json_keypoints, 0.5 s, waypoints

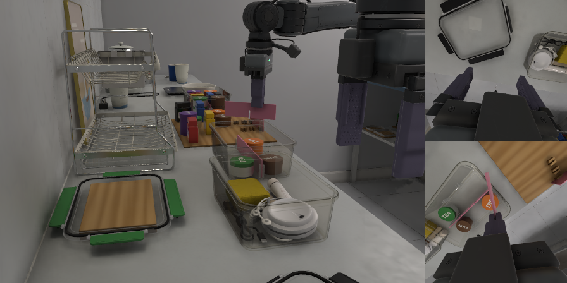R 356 -164 134, 0 -1 -100, -53 -85 1, 2. L 419 409 197, 0 0 -100, 0 -100 0, 94. Base. Camera 674 758 324, -20 -93 -29, -98 21 0
{"right": {"points": [356.4, -163.0, 254.0, 361.8, -155.1, 133.9, 350.1, -173.6, 134.1]}, "left": {"points": [418.8, 409.0, 317.0, 418.8, 352.1, 197.0, 418.8, 466.1, 197.0]}, "base": [0.0, 0.0, 0.000]}

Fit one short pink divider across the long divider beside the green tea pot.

{"right": {"points": [383.3, -49.4, 254.2, 383.5, -39.9, 134.1, 383.1, -59.9, 134.2]}, "left": {"points": [418.8, 409.3, 317.1, 418.8, 352.3, 197.1, 418.8, 466.3, 197.1]}}
